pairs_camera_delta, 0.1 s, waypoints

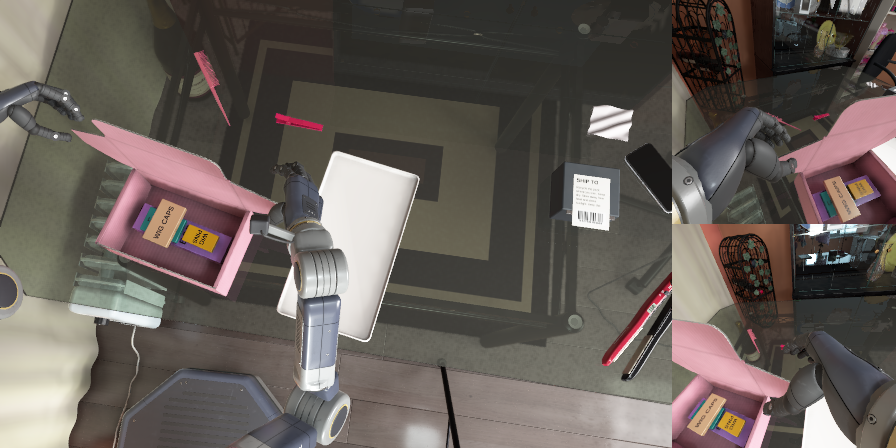R -119 -47 953, -61 -4 79, 35 -91 23, 88, tips 15 -4 124, 21 97 125, 4 102 125, -13 102 121, -28 96 106. L -486 -180 993, 63 41 65, -36 91 -23, 27, tips 15 -25 124, 21 -67 126, 4 -68 125, -12 -69 122, -27 -71 109. Base. Camera 1919, -1 -27 -96

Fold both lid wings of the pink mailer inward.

R: position x=-8 y=+0 z=+10 rotation rx=+0.1 ry=+0.3 rz=-0.1 grip=-9 thumb thumb_x=+0 thumb_y=+6 thumb_z=+0 index index_x=+0 index_y=-5 index_z=+0 middle middle_x=+0 middle_y=-5 middle_z=+0 ring ring_x=+0 ring_y=-5 ring_z=+0 little little_x=+0 little_y=-4 little_z=+2 | L: position x=+8 y=+5 z=+9 rotation rx=+0.4 ry=+0.2 rz=+0.0 grip=-8 thumb thumb_x=+0 thumb_y=-4 thumb_z=+0 index index_x=+0 index_y=+6 index_z=+0 middle middle_x=+0 middle_y=+5 middle_z=+0 ring ring_x=+0 ring_y=+5 ring_z=+0 little little_x=+0 little_y=+5 little_z=+0 | base forward=+0 left=+0 turn_left=+0.0
